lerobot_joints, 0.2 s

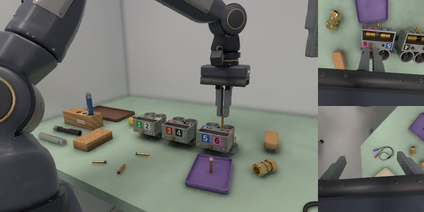R joints -38 26 -7 79 -14 86 34, 439 -45 288, 0 0 -100, 0 100 0, 110. L joints 6 31 -1 84 -22 64 43, 515 307 121, 0 0 -100, -65 76 0, 6. Torso joints 466. Camera 212 -166 294, 25 93 -27, 96 -27 -4
{"right_j1.pos": -37.7, "right_j2.pos": 26.4, "right_j3.pos": -6.5, "right_j4.pos": 78.6, "right_j5.pos": -14.2, "right_j6.pos": 86.1, "right_j7.pos": 33.9, "right_grip.pos": 100, "left_j1.pos": 6.5, "left_j2.pos": 31.0, "left_j3.pos": -0.7, "left_j4.pos": 84.4, "left_j5.pos": -21.8, "left_j6.pos": 63.7, "left_j7.pos": 43.3, "left_grip.pos": 5, "t1.pos": 466.3}

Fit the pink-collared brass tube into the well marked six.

{"right_j1.pos": -37.7, "right_j2.pos": 26.4, "right_j3.pos": -6.5, "right_j4.pos": 78.6, "right_j5.pos": -14.2, "right_j6.pos": 86.1, "right_j7.pos": 33.9, "right_grip.pos": 100, "left_j1.pos": 6.7, "left_j2.pos": 31.3, "left_j3.pos": -0.8, "left_j4.pos": 84.6, "left_j5.pos": -21.9, "left_j6.pos": 63.1, "left_j7.pos": 43.2, "left_grip.pos": 0, "t1.pos": 466.3}
